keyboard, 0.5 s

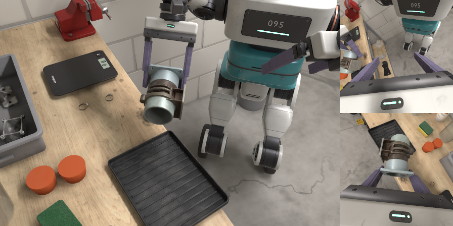R -17 542 606, -13 86 -49, -99 -8 13, 88. L 289 472 586, -31 80 52, 95 20 25, 128. Camera 684, 0 73 68, 100 0 0

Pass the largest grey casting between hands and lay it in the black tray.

R> d108 r13 w32 q31 x10 L> d6 f10 s6 i18 q13 j6
